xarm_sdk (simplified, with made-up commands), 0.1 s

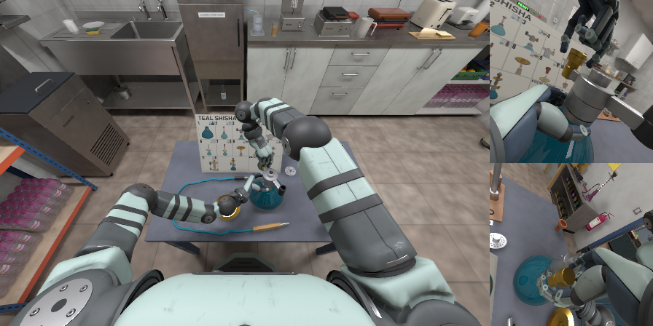R 505 -70 937, 0 0 -100, -77 -63 0, 31, tips 13 9 104, 12 69 105, 5 37 63, -8 33 55. L 453 -97 847, 9 -97 -22, -100 -9 0, 50, tips 14 -11 105, 18 -71 106, 4 -76 105, -11 -86 102. Base. Head 0 55. Camera 128 1 1458, 57 0 -82, 0 -100 0
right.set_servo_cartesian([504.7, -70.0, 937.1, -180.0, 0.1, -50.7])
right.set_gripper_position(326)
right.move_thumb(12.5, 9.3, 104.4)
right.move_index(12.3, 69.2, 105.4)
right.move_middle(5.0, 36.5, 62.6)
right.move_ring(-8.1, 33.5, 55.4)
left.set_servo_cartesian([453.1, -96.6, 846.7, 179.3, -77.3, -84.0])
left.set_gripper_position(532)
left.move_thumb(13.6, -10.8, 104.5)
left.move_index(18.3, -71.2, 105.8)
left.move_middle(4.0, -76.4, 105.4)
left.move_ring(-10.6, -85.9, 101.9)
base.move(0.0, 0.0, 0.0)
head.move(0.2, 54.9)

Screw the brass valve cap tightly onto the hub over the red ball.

right.set_servo_cartesian([504.6, -70.8, 936.7, -180.0, 0.1, -51.0])
right.set_gripper_position(313)
right.move_thumb(12.6, 10.9, 104.4)
right.move_index(12.2, 67.6, 105.4)
right.move_middle(5.5, 36.9, 62.7)
right.move_ring(-8.1, 33.4, 55.2)
left.set_servo_cartesian([452.4, -96.4, 846.1, 180.2, -77.2, -85.0])
left.set_gripper_position(370)
left.move_thumb(10.5, -36.7, 98.5)
left.move_index(18.8, -54.5, 104.3)
left.move_middle(3.8, -66.0, 104.0)
left.move_ring(-11.4, -80.9, 102.9)
base.move(0.0, 0.2, 0.0)
